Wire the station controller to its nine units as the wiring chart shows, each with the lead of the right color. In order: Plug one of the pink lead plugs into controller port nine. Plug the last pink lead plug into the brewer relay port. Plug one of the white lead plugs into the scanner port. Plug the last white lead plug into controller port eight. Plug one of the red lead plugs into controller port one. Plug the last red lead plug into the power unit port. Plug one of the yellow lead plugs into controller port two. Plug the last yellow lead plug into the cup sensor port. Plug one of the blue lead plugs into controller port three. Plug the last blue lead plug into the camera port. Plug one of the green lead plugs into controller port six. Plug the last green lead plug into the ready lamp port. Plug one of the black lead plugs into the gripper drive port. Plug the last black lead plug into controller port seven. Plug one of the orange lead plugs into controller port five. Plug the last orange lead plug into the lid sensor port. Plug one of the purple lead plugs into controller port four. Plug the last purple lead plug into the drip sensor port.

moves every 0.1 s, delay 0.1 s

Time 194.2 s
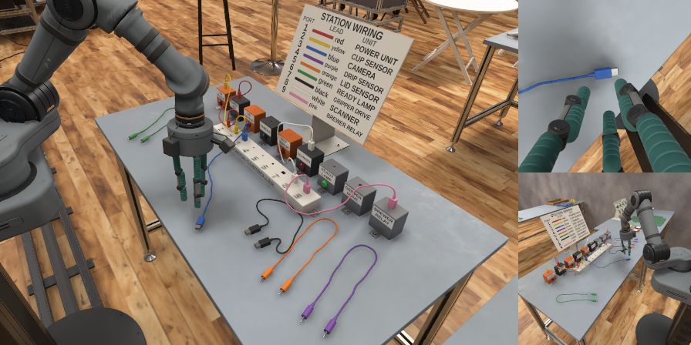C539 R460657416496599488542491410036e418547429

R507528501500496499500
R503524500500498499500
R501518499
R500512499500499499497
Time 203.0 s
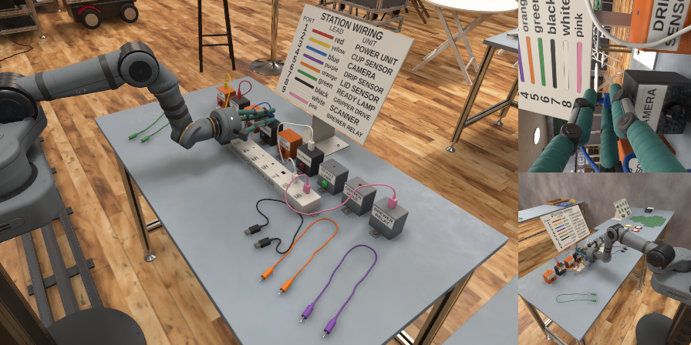C539 R510651511583511555534568435020e427589461

R500500499500500500512
hold
hold
hold
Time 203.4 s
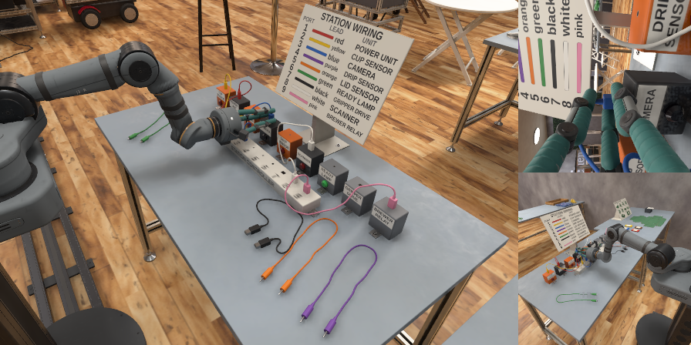C539 R510651510583511555534568435032e427590460

hold
hold
R494499497
R485497490
R474492482500500500513
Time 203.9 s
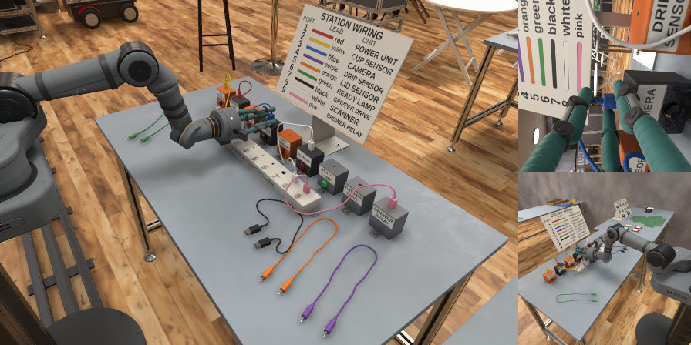C539 R508651509583512555534568435032e425588460

R464484476e480479485
R457478472
R453474471500499500500
R451474476498494500500
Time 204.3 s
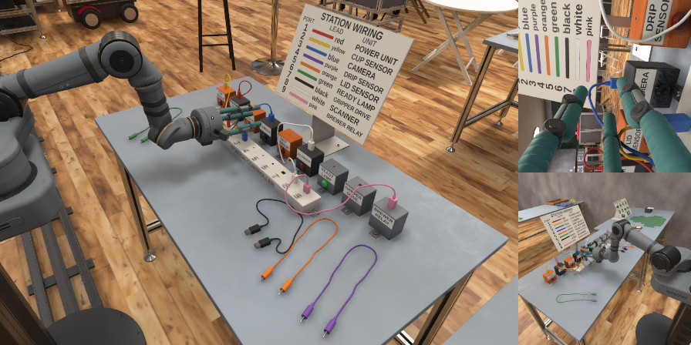C539 R491644499583512555534568434045e415576452

R448476485496486499500e478469465
R450481496495480499500e482474464
R455486506494476499500
R460491513493474500500
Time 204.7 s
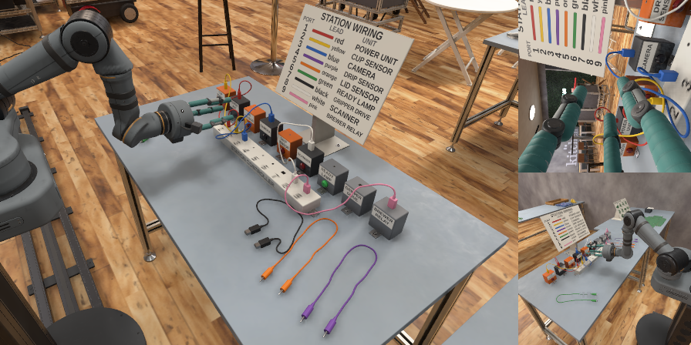C539 R472635493572516567545564437045e408566442

R465495515492473500500
R467496515492473499500
R469497515492474499500
R470498515491474499500
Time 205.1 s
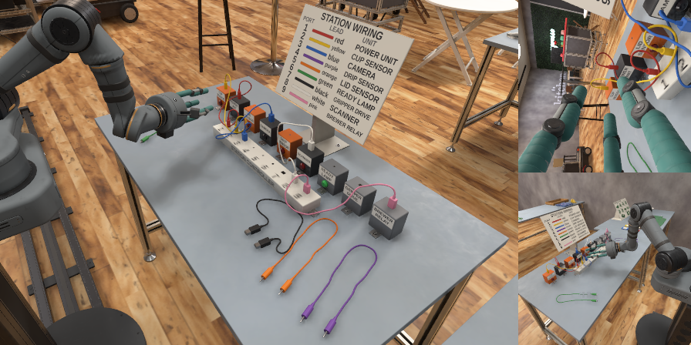C539 R456632499543525587566557451045e407558434

R471498514491473498500
R473498511491473497500
R474499508490474497500
R475500505490474496500e502495510
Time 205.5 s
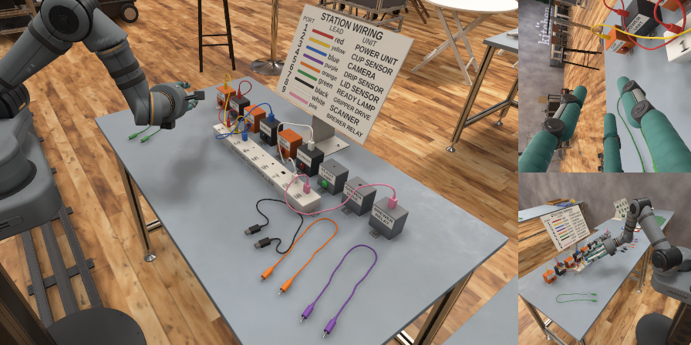C539 R443631506509536593582550473045e409553435

R477499503490474494500
R479499500490474493500
R480499497490474492500
R482500494490473491500
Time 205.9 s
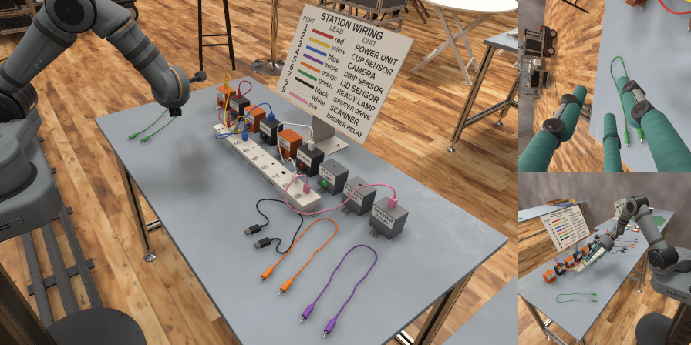C539 R433631507478551583592540499045e410550440

R484500492490473490500
R486501490490474489500
R488501489490474488500
R490500489491473486500
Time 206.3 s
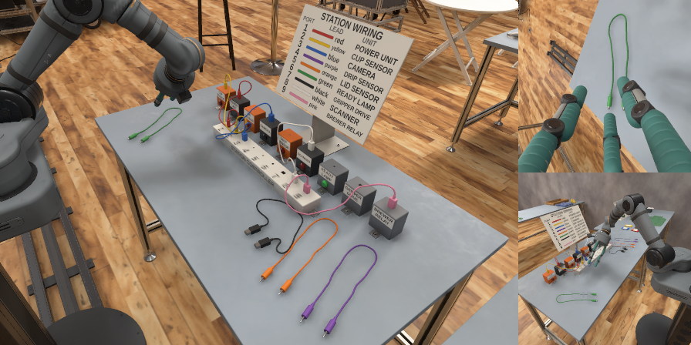C539 R425631503457570557590527534045e409547448

R493501490492473485500
R496501491493473484500
R500501492493472484500
R503501495494472483500
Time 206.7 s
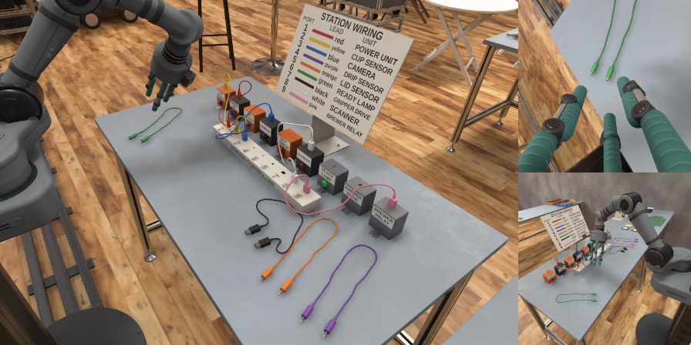C539 R423631499458586530574514566045e405545455

R507502497496472481500
R509501499497472480500
R512501500498471480500
R515502503500471480500
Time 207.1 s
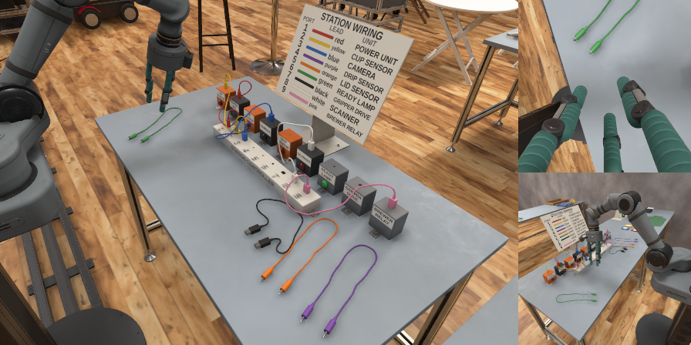C539 R425632497473596511547503588045e399543459

R516502506501471480500e474497503
R514502509502470480500
R510502512503469480500
R509502515504468481500
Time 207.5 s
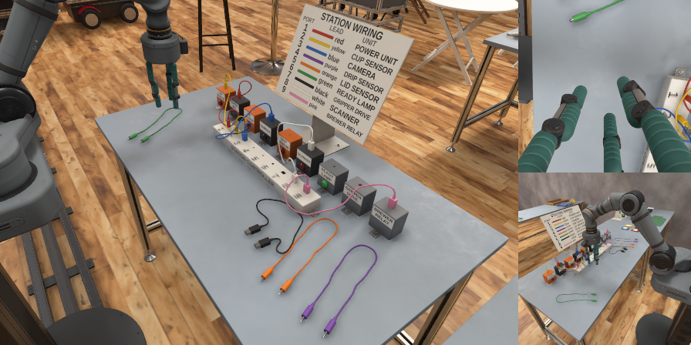C539 R432633500499600506504494600045e389542460

R507502519505468482500
R504502522506468482500
R500503525507467484500
R497503526507466486500
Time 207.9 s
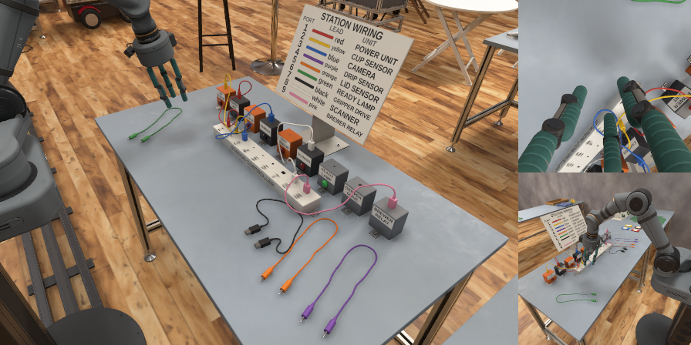C539 R435634509523595521449494586045e378539458

R495503526508467487500
R493504525507468489500
R490504521506469490500e500506498
R489504519505470491500e498512498
